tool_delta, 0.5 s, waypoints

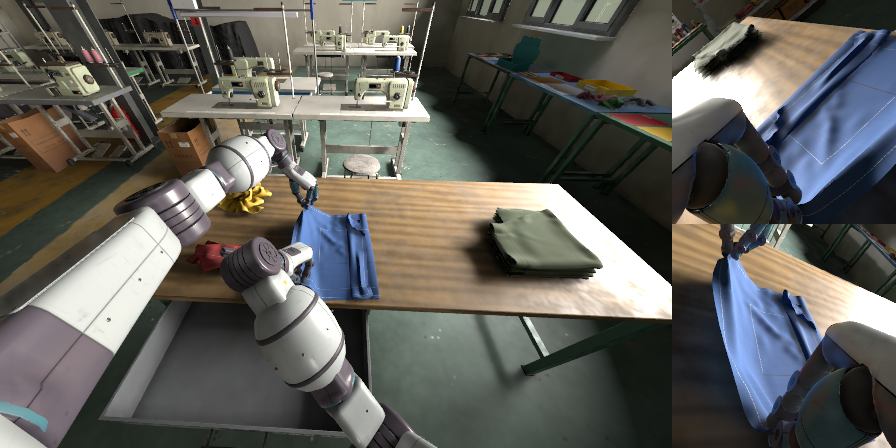R -109 574 355, 1 100 1, 57 -1 82, 0, tips 21 49 153, 30 61 154, 8 60 154. L -118 576 689, 2 100 -1, -96 2 28, 0, tips 23 -46 154, 31 -64 155, 8 -58 153. Base. Head 0 45. Camera 1471, 0 71 71, 100 0 0

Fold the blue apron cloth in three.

R462533441495501477500t505537482i498475488m499488493 L493485434507499485500t504460482i497527487m499508495 B500500500
